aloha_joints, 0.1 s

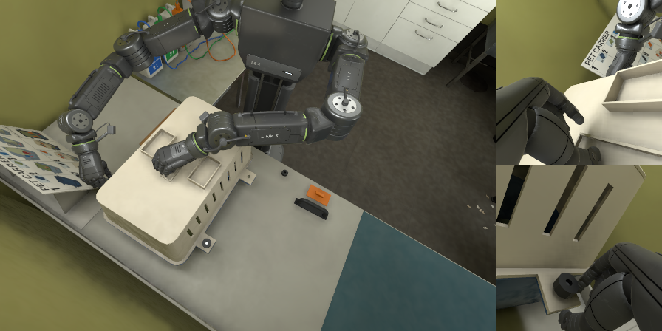R joints 57 53 -54 58 107 -51 -45, 636 -385 148, 12 20 -97, 85 49 21, 14, tips 13 20 103, 12 57 105, 6 37 60, -9 34 54, -18 33 49. L joints 95 3 -94 71 78 -35 21, 586 -190 298, 17 -25 -95, -54 79 -30, 18, tips 13 -18 104, 13 -61 105, 5 -36 62, -8 -34 55, -18 -32 50. Torso joints 761. Base. Camera 823 26 903, -46 -1 -89, -27 96 12
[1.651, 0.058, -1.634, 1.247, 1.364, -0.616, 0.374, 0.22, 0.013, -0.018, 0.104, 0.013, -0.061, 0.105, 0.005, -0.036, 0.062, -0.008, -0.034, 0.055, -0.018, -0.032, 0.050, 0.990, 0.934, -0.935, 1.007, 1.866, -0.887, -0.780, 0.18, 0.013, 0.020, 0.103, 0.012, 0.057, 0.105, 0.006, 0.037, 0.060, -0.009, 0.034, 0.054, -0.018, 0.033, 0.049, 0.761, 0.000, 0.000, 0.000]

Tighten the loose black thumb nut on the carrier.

[1.633, 0.058, -1.647, 1.249, 1.336, -0.594, 0.391, 0.45, 0.014, 0.000, 0.105, 0.013, -0.060, 0.105, 0.005, -0.037, 0.062, -0.008, -0.034, 0.055, -0.018, -0.033, 0.049, 1.080, 0.861, -0.959, 0.891, 1.848, -1.040, -0.853, 0.14, 0.012, 0.017, 0.104, 0.012, 0.062, 0.106, 0.006, 0.037, 0.062, -0.009, 0.034, 0.055, -0.018, 0.033, 0.050, 0.760, 0.000, 0.000, 0.000]
